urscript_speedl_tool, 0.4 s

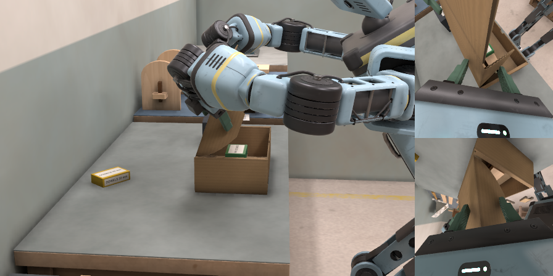R 48 368 1683, 10 72 -69, 82 33 47, 66. L 18 366 1444, 29 71 64, 66 34 -67, 66. Base. Camera 548, 0 28 96, 100 1 0

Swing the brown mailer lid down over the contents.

speedl(in_tool([-0.006, 0.067, 0.053, 0.38, 0.45, -0.53]), a=5) # right
rq_move(103) # right
speedl(in_tool([0.005, 0.067, 0.053, 0.37, -0.47, 0.54]), a=5) # left
rq_move(102) # left
set_base([0.000, 0.000, 0.000])
